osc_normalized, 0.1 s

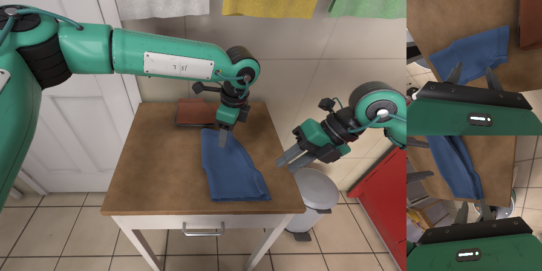R 429 -207 908, -1 51 -86, 1 -86 -51, 30. L 541 -67 894, -2 6 -100, 92 -40 -4, 56. Base. Head 0 45. Camera 136 -2 1303, 70 0 -71, 0 -100 0

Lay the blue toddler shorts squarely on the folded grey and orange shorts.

[0.000, 0.000, 0.000, 0.000, 0.000, 0.000, 0.45, -0.024, 0.001, -0.028, -0.030, -0.004, 0.102, -0.02, 0.000, 0.000, 0.000, 0.000, 0.000]
